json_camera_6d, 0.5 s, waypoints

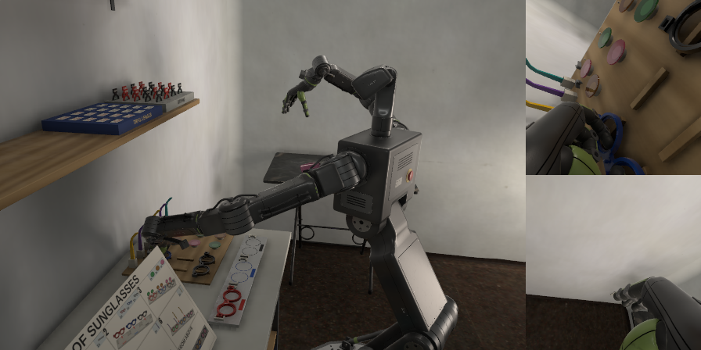R 137 -263 1690, -1 94 34, -77 -23 60, 96, tips 15 -12 123, 21 106 124, 4 106 125, -13 107 122, -28 104 102. L -365 303 1401, -33 87 38, -17 34 -92, 11, tips 18 -28 107, 18 -65 108, 6 -44 67, -10 -40 60, -21 -40 54. Base. Camera 782, 1 -94 -34
{"right": {"position": [0.137, -0.263, 1.690], "rotation": [-0.638, 0.256, -0.726, -0.770, -0.226, 0.597], "gripper": 0.096, "thumb": [0.015, -0.012, 0.123], "index": [0.021, 0.106, 0.124], "middle": [0.004, 0.106, 0.125], "ring": [-0.013, 0.107, 0.122], "little": [-0.028, 0.104, 0.102]}, "left": {"position": [-0.365, 0.303, 1.401], "rotation": [0.929, 0.368, -0.040, -0.175, 0.340, -0.924], "gripper": 0.011, "thumb": [0.018, -0.028, 0.107], "index": [0.018, -0.065, 0.108], "middle": [0.006, -0.044, 0.067], "ring": [-0.010, -0.040, 0.060], "little": [-0.021, -0.040, 0.054]}, "base": [0.000, 0.000, 0.000]}

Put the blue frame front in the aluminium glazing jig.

{"right": {"position": [0.137, -0.263, 1.690], "rotation": [-0.638, 0.255, -0.726, -0.770, -0.227, 0.596], "gripper": 0.096, "thumb": [0.015, -0.012, 0.123], "index": [0.021, 0.106, 0.124], "middle": [0.004, 0.106, 0.125], "ring": [-0.013, 0.107, 0.122], "little": [-0.028, 0.104, 0.102]}, "left": {"position": [-0.318, 0.275, 1.382], "rotation": [0.929, 0.368, -0.040, -0.174, 0.340, -0.924], "gripper": 0.000, "thumb": [0.018, -0.030, 0.105], "index": [0.019, -0.060, 0.107], "middle": [0.006, -0.045, 0.064], "ring": [-0.010, -0.041, 0.058], "little": [-0.021, -0.041, 0.052]}, "base": [0.000, 0.000, 0.000]}
